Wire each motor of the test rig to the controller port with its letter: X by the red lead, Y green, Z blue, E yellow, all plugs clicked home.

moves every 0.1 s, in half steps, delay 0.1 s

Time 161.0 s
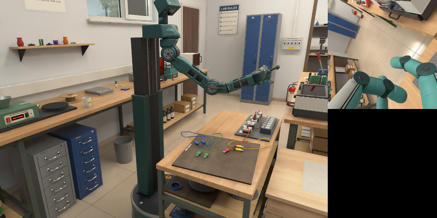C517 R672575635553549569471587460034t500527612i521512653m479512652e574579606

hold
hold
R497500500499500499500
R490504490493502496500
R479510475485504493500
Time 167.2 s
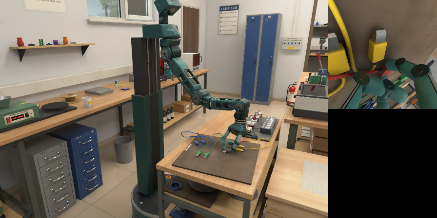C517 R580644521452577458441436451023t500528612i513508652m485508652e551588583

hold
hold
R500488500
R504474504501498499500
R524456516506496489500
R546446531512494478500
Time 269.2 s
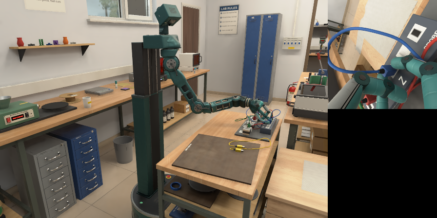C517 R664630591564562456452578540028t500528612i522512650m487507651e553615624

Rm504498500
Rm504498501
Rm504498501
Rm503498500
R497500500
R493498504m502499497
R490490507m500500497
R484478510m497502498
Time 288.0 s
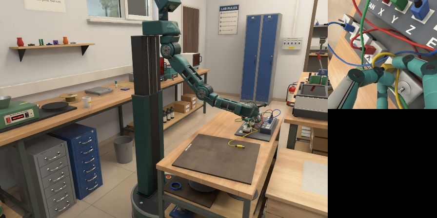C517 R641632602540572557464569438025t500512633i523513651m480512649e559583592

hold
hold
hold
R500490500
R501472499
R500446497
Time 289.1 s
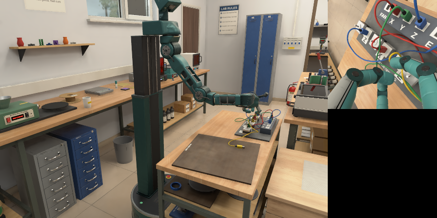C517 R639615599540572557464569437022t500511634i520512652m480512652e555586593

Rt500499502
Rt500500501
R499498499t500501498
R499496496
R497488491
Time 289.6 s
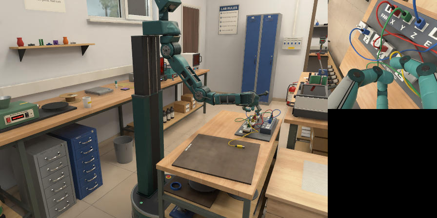C517 R638614599540572557464569438022t500511634i520512652m480512652e555586592

R495480489t500500499
R496482490
hold
R499498499501500501500
hold
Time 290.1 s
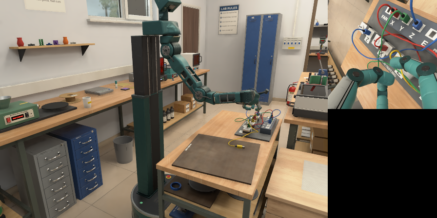C517 R638611597540572557464569438022t500512633i520512652m480512652e555585591

hold
Rt500500501
R499494501e499494501
R499480501t500500501e499480501
R500462500t500499501e500464500
R500454500t500499502e500456500
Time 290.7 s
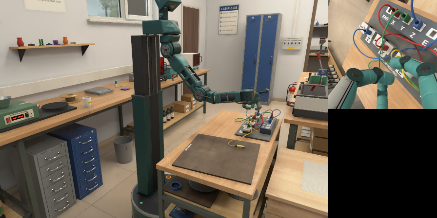C517 R638608597539572558464570438022t500512634i520512652m480512652e555582591

R500458500e500456500
R500474500t500499502e499470501
hold
Rt500501497
hold
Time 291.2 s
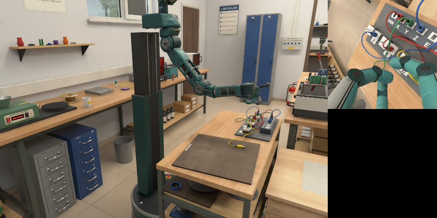C517 R638601597539572557464569438021t500510637i520512652m480512652e555575591

hold
hold
R497500497492500494500t500500499
R492502491482500487500
R481506483465502475500
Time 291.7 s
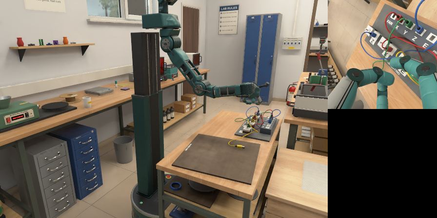C517 R637601596542573553466567434022t500511632i520512652m480512652e554577592

R472512474451502466500
R466516464439500462500t500500501
R461518457432498463500
R456518451427498467500t500500501
R455520447424496473500t500500501
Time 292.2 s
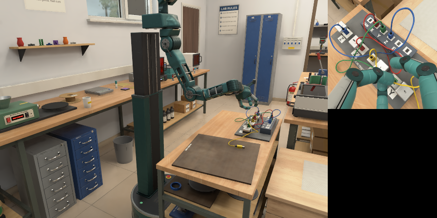C517 R629605585566574513483532407022t500511633i520512652m480512652e539588600

R453520442424492478500t500500501
R451518437423488483500t500499502
R446516432421486490500t500499502
R445516431421482498500t500499502
R445514428422478505500
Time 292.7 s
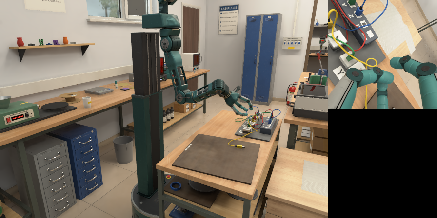C517 R616609567577559474494466406021t500510636i520512652m480512652e527593608

R442514425425476511500t500501497
R444518424429472518500
R443526422433466528500
R444534421438462537500
R445540419447458543500t500500499
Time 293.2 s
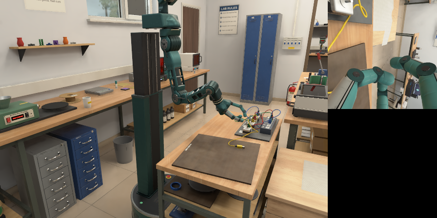C517 R602614547577552463527421446022t500511633i520512652m480512652e523594607

R451546425459456550500
R458550430472456552500
R472552444489466544500
R485550459503478533500t500500501
R501540477509490521500
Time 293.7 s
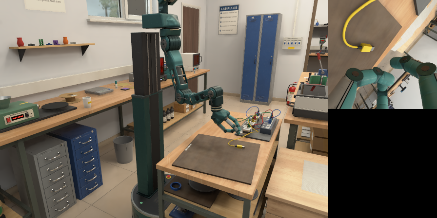C517 R592628532565572475568430477022t500511633i520512652m480512652e530589595

R504526490510496513500t500500501
R504514499t500500501
Rt500500501
R501500501t500499502
Rt500499502
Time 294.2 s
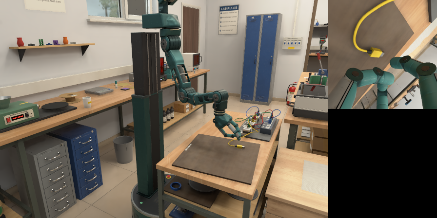C517 R592632531561576479572436476022t500511634i520512652m480512652e532587591

Rt500499502
R503510500
R503520500t500501497
R503534500
R504542502499498499500
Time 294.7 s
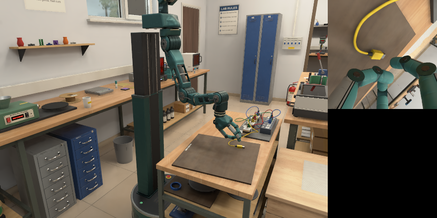C517 R593634530561576479572436476022t500511635i520512652m480512652e533587592

R504544502t500500499
R503538500
R501528499
R501518499
hold
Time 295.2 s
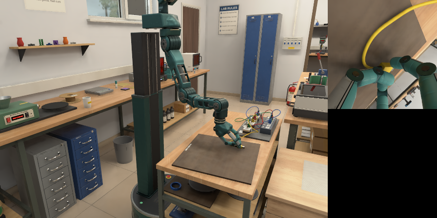C517 R594643530562576479572435477022t500511633i520512652m480512652e532587592

hold
Rt500500501
hold
Rt500500501
Rt500508491i491495500m509495500
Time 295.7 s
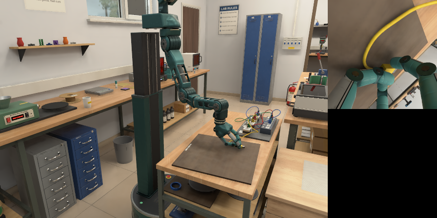C517 R594644530562576479572435477022t500511634i520512652m480512652e533587592

Rt500515484i485492495m515492495
Rt500514484i485491493m515491493
Rt500508487i483490490m517490490
Rt500503492i483490489m517490489
Rt500500495
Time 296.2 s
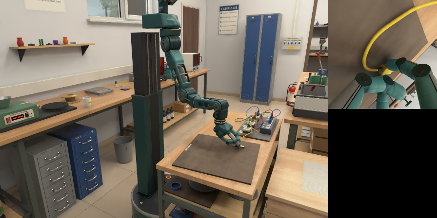C517 R594644530562576479572435477023t500527614i514508652m486508652e533587592

Rt500500496
Rt500499496
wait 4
R501486501501500499500
R503470503504502496500
R517452512519514488500
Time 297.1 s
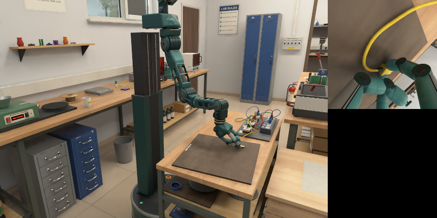C517 R594643531562576480572435476022t500526608i514508651m486508651e532587592

R532442525536528480500
R550438538552538473500
R562442548559540472500
R567444553563538473500
R568446554567538478500
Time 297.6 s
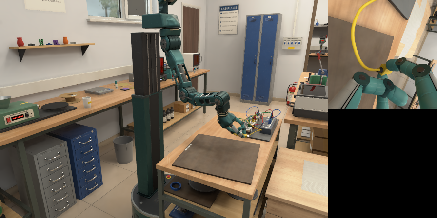C517 R603629538570570487550438440022t500527608i514508651m486508651e534585589

R568446554571536482500
R569448553572534489500
R567448550574532493500
R567448550575530500500
R564450550575528506500
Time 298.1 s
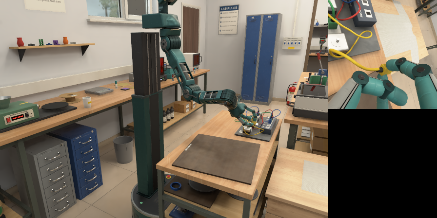C517 R621616552577564503519482403022t500527608i514508651m486508651e540581585

R564450547573526510500
R560454545572524514500
R557456542569522517500
R549464537559520518500
R539470529546516517500
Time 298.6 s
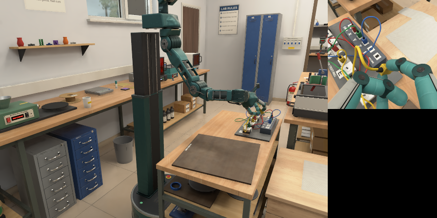C517 R636603564573563527494545411022t500526608i514508651m486508651e548574582

R526478519532510511500
R515486513520506506500
R507494504508504503500
hold
hold
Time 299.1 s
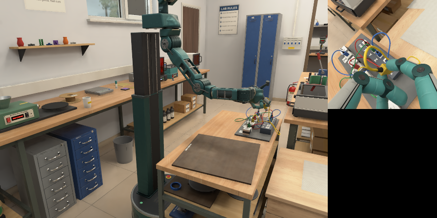C517 R643598570569562537481565427022t500526608i514508651m486508651e552572582

hold
hold
hold
hold
Re500510500
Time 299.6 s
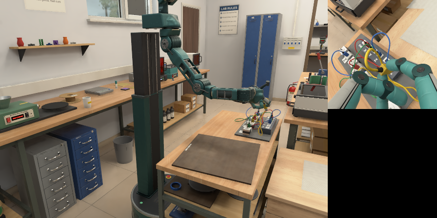C517 R643598569569562537481565427022t500526608i514508651m486508651e552572582

R500498500
Re500520500
Re500520500
Re500524500
Re500522500
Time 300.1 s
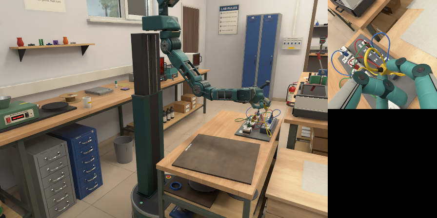C517 R642598569569562537481565427022t500527608i514508651m486508651e552576582

Re501526499
Re501528499
Re501530499
Re503530497
Re503532497
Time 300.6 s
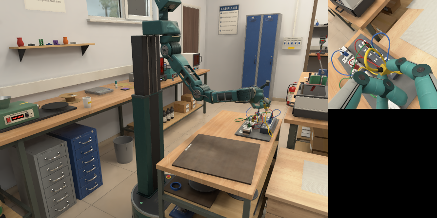C517 R643598569569562537481565427022t500526608i514508651m486508651e553582581

Re504532496
Re504534496
Re506534494
Re507534493
Re507534493
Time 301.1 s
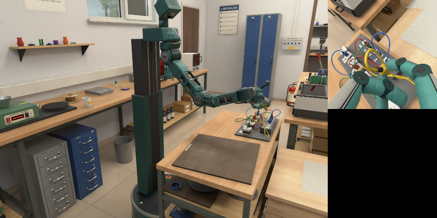C517 R643598569569562537481565427022t500526608i514508651m486508651e554592580

Re507534493
Re509532492
R500498500e509530492
Re509530492
Re509530492
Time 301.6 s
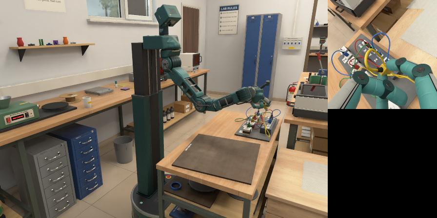C517 R642598569569562537481565427022t500527608i514508651m486508651e556600578

Re510528490
Re510528490
Re510528490
Re510526490
Re510524490
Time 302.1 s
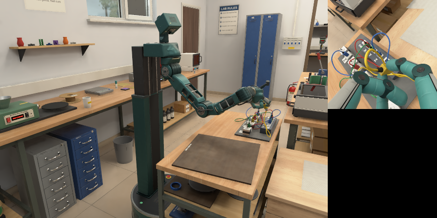C517 R642598569569562537481565427022t500527608i514508651m486508651e559607575

Re510524490
Re510524490
Re510522490
R500500500e510522490
Re510522490
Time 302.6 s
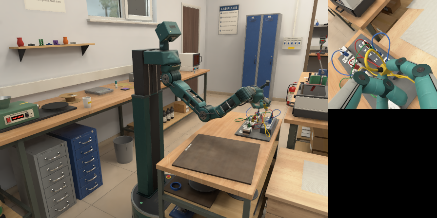C517 R643598569569562537481565427022t500526608i514508651m486508651e561612573

Re510522490
R500500500e510520490
Re510518490
Re509516492
Re509514492
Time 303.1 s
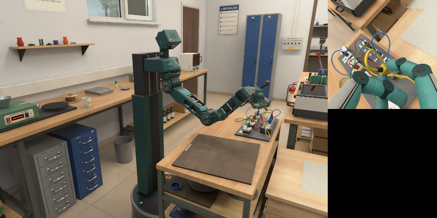C517 R643598569569562537481565427022t500526608i514508651m486508651e564618570

Re507514493
Re506512494
Re504510496
Re504508496
R500502500
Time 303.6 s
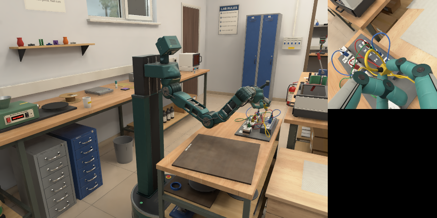C517 R643598569569562537481565427022t500527608i514508651m486508651e565620569

Re503506497
hold
Re501506499
hold
hold
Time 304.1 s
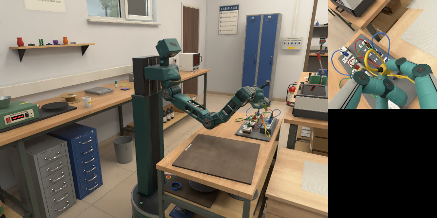C517 R643598569569562537481565427022t500526608i514508651m486508651e566621568

hold
hold
hold
R511506509504498504500
R525512520510496510500
R549524537518492522500
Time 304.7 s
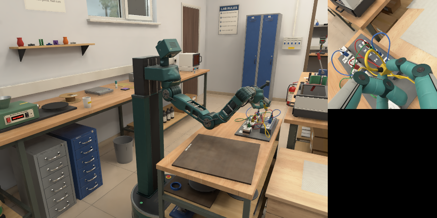C517 R643599570569562538481566427022t500526608i514508651m486508651e567621568

R565536545525488529500
R565552545529486533500
R556566538528488532500
R538572525522492526500
R518572513515494519500
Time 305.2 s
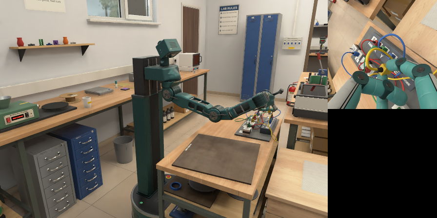C517 R656610581548566557470574439022t500526608i514508651m486508651e575611574

R506560503510496510500
R503542500
R501522499
R500510500
hold
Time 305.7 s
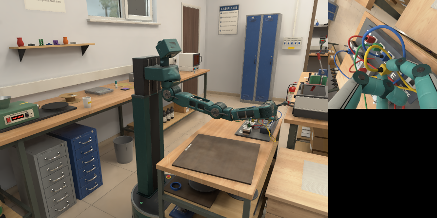C517 R659623583540565564466576444022t500527608i514508651m486508651e577608575

hold
R500508497
R500514497500502503500
R500514497
R500510497
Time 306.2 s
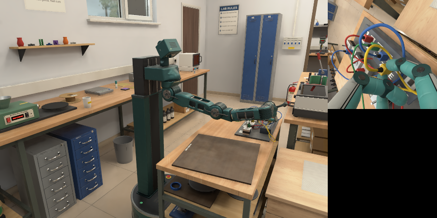C517 R659625582540566564464575444022t500526608i514508651m486508651e577609575

R500510500
R500512500
R500514500
R500512500
R500512500
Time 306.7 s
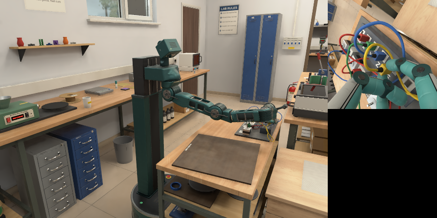C517 R659627582540566564464575444022t500526608i514508651m486508651e577609575

R501514501
hold
hold
hold
hold
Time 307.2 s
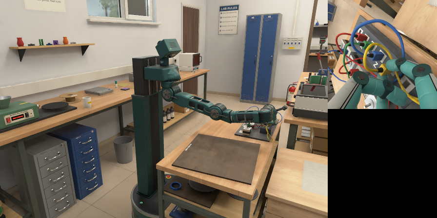C517 R659629582540566564464575445022t500527608i514508651m486508651e577609575

R501512501
R503518503
R503522503
R503526506
R506530506
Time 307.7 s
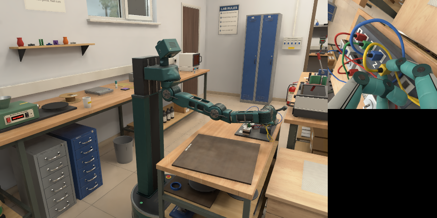C517 R659630582541566564465575445022t500527608i514508650m487508650e577610575

R506532506
Rt500501504
hold
R503516503
R501508501
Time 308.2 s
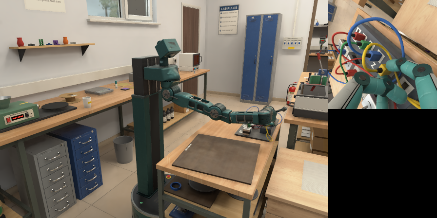C517 R659631582541566564465576444022t500527611i514508650m487508650e577610575

R501504499
R501500499
R500496500
R500494500
hold
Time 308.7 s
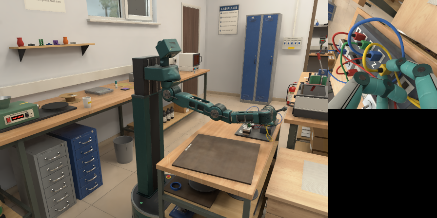C517 R659630582540566564464575444023t500528612i514508651m486508651e577610575

hold
hold
Ri501501498m499501498
Ri508505498m492505498
Rm492505498
Ri509505499m491505498
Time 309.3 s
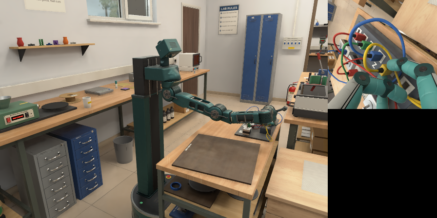C517 R659630583540566564464575445027t500528612i516509649m484510650e577610575

Ri504502502m496502502
Ri500500503m501500503
Ri498499503m503498503
Rm503498502
Ri498499501
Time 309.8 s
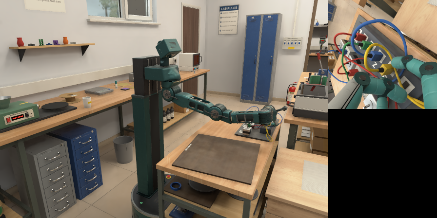C517 R659630582540566564464575444035t500528612i522513651m478513652e577610575

hold
hold
R499486499
R497470494
R488442481492502500500
R477422473483504500500
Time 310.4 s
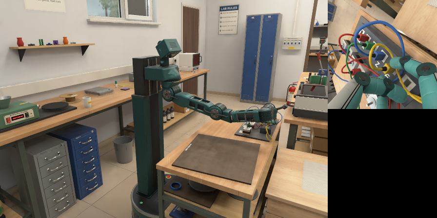C517 R658624581540567562464574443033t500528612i520512652m479512653e576608574

R462408472477506499500
R450402482475506499500
R439404497475506499500
R433408511476506501500
R430414520476506501500
